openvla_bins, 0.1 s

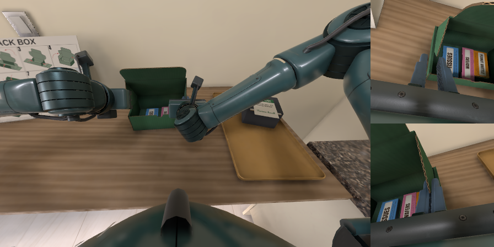R 2 -88 483, -5 -44 90, 100 0 6, 1. L -200 -66 412, -8 -9 99, 100 -3 8, 18. Base. Camera 1261, 0 -73 -68

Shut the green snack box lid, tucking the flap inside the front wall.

128 128 128 128 128 128 0 121 129 125 122 133 140 41 128 128 128
